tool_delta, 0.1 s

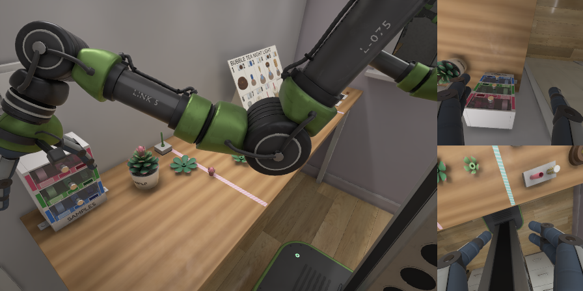R 351 370 713, 10 99 -6, 79 -4 62, 62, tips 0 -40 145, 12 39 147, -12 39 147. L -302 321 326, -14 98 12, -63 0 -78, 126, tips 0 75 146, 12 -74 147, -12 -74 147. Base. Camera 1354, 2 58 82, 100 -4 0

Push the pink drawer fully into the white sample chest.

done
